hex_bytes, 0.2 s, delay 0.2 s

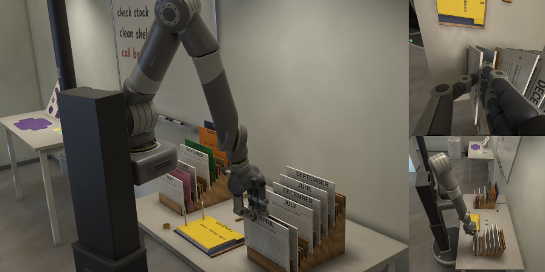R 117 679 1394, 22 96 15, 79 -27 54, 0, tips 0 -10 175, 30 12 189, 0 12 190, -30 11 189. Base. Camera 861, -2 28 96, 100 6 0

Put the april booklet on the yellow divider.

8948337AA887812803FFF800800800800800800800800800800800800800800800
